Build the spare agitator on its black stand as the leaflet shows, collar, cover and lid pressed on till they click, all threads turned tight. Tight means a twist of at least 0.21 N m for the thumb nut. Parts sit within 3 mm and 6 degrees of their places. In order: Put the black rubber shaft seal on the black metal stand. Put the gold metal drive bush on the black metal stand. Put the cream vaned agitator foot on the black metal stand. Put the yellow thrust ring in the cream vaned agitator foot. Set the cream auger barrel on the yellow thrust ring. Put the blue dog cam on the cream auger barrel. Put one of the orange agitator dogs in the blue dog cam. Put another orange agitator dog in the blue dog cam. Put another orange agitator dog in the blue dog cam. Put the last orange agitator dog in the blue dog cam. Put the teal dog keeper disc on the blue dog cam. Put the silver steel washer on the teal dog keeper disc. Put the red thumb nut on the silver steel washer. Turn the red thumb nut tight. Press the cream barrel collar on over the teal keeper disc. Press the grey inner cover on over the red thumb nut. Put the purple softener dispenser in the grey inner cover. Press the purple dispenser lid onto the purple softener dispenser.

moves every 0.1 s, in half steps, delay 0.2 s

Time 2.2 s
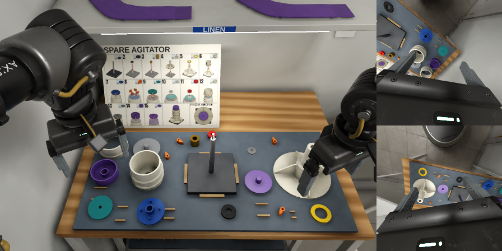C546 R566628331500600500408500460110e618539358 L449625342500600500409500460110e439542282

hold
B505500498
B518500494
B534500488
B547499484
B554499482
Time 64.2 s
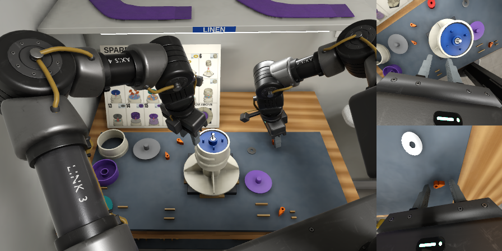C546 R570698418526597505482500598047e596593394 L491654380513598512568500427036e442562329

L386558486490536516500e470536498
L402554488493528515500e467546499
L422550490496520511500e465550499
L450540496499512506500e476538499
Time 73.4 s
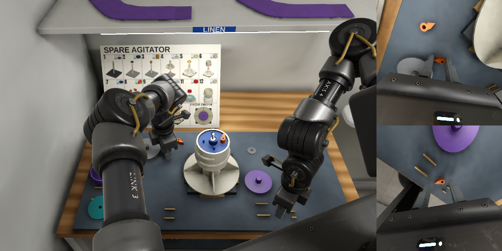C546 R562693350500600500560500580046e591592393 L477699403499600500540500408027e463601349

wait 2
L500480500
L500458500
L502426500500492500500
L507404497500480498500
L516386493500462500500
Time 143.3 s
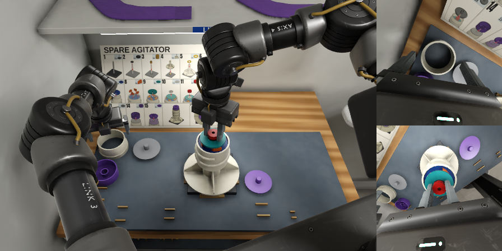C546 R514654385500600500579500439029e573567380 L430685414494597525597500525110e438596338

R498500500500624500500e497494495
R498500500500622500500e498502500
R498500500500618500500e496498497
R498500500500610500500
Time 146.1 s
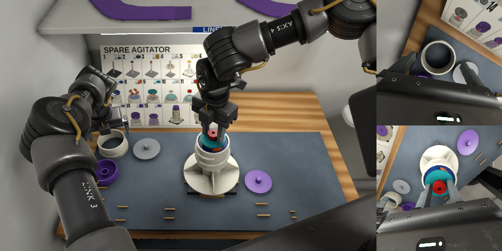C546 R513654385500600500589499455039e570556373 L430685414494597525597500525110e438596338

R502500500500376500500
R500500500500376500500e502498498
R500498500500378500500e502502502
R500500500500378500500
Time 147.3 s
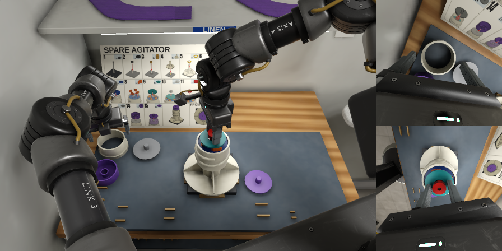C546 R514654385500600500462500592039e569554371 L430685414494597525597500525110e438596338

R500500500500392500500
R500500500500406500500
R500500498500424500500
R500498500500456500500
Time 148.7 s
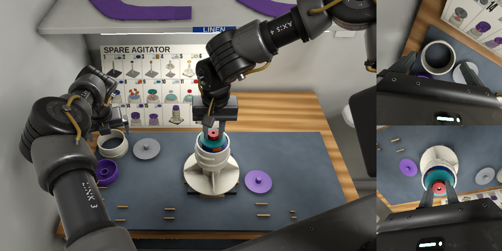C546 R514654385500600500400500502029e567551368 L430685414494597525597500525110e438596338

R500498500500602500500
R500498500500614500500
R498498500500620500500
R498500500500622500500
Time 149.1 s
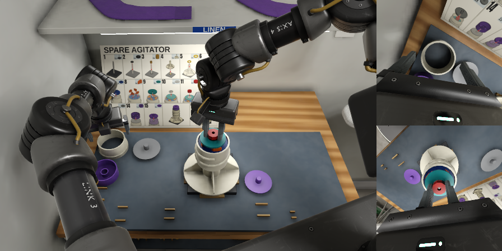C546 R514654385500600500414500550029e569555372 L430685414494597525597500525110e438596338

R498500500500624500500
R498500500500624500500
R498500500500624500500e507522516
R498500500500622500500
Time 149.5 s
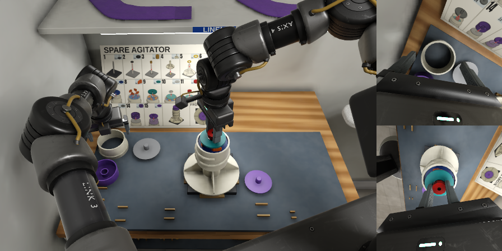C546 R514654385500600500470500595029e571559375 L430685414494597525597500525110e438596338

R498500500500622500500
R498500500500624500500
R498500500500626500500e504522511
R500500500500626500500e503508505
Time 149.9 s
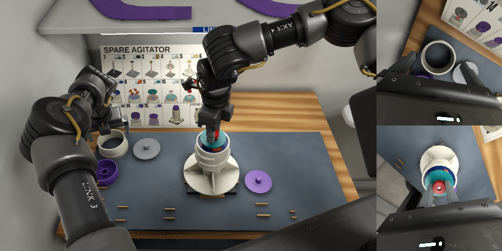C546 R514654385500600500551500586029e572564379 L430685414494597525597500525110e438596338

R500500500500624500500e500504502
R500500500500622500500e498498500
R500500500500624500500
R500500500500624500500e498498498
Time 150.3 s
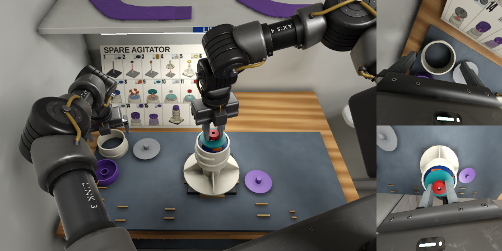C546 R514654385500600500598500518029e573566380 L430685414494597525597500525110e438596338

R500500500500624500500
R500500500500624500500e498496498
R500500500500626500500e498496498
R500500500500624500500e498494498
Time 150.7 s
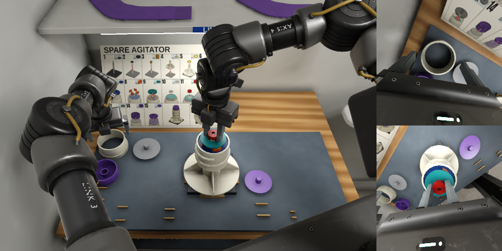C546 R514654385500600500579500439029e573567380 L430685414494597525597500525110e438596338

R500500500500624500500e500500500
R500500500500624500500e500500500
R500500500500618500500
R500500500500610500500e498500500
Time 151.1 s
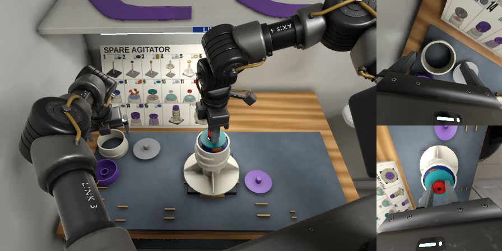C546 R514654385500600500505500400029e573566380 L430685414494597525597500525110e438596338

R500500500500594500500
R500500500500578500500
R500500500500548500500
hold
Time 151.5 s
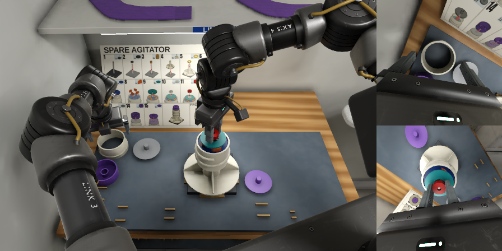C546 R514654385500600500432500427029e573568381 L430685414494597525597500525110e438596338

hold
hold
hold
R500500500500502500510
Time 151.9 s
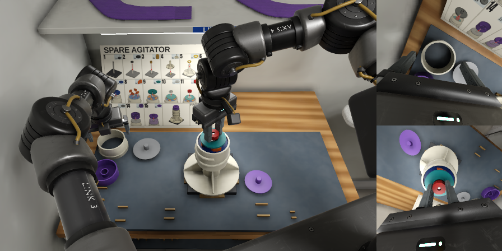C546 R514654385500600500423500437029e573568381 L430685414494597525597500525110e438596338

hold
hold
hold
R500498498500484500500
R500498498500454500500e496484491
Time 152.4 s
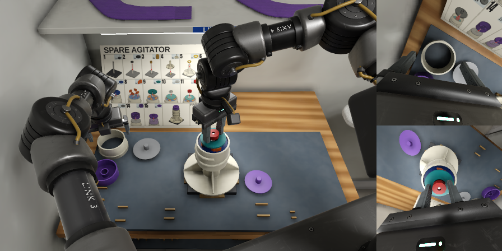C546 R513654385500600500422500437039e573568381 L430685414494597525597500525110e438596338

R500500500500424500500
R500500500500402500500
R500500500500394500500
R500500500500390500500e495474485
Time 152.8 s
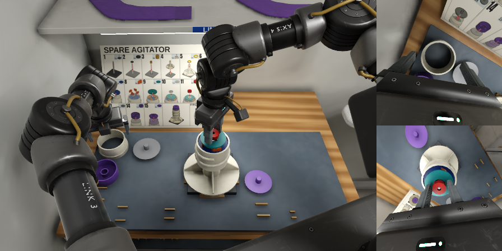C546 R513654385500600500458500409039e572565379 L430685414494597525597500525110e438596338

R500500500500388500500
R500498500500386500500
R500498498500390500500e494474482
R500498498500400500500
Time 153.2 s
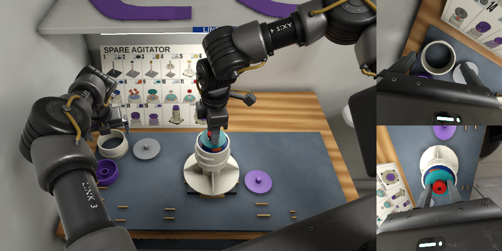C546 R513655385500600500523500403039e571562377 L430685414494597525597500525110e438596338

R502500500500412500500
R500500500500426500500
R500500500500448502500
R500498500500474502500
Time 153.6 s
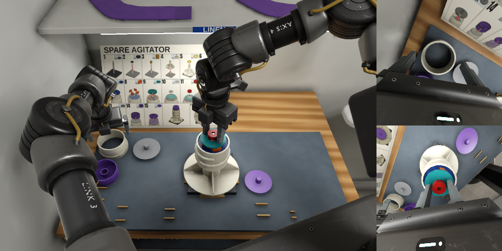C546 R514654385501600500582499442039e570557374 L430685414494597525597500525110e438596338

R502500500500492500500
hold
hold
hold
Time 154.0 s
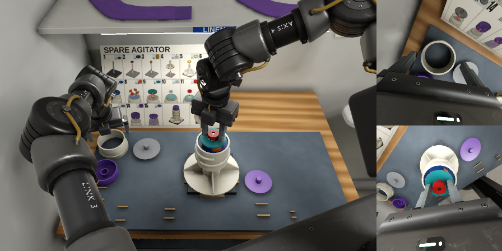C546 R514654385500600500588500453039e570556373 L430685414494597525597500525110e438596338

R500500500500502500480
hold
hold
hold
hold
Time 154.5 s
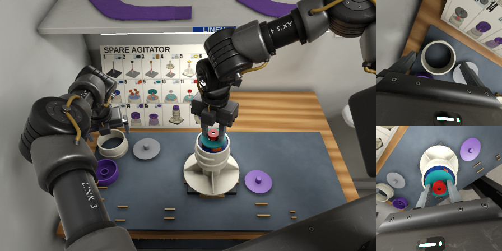C546 R514654385500600500588500452032e570556373 L430685414494597525597500525110e438596338

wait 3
R500500500500522500500
R500500500502546500500e504504503
R500500500500558500500
R500500500500552500500
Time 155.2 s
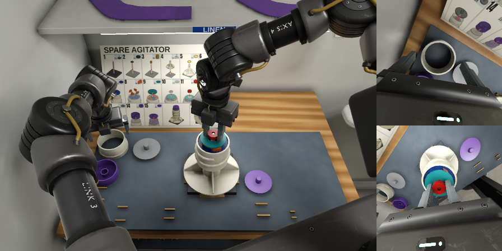C546 R514654385500600500583500445031e570557374 L430685414494597525597500525110e438596338

R500500500500532500500
hold
hold
hold
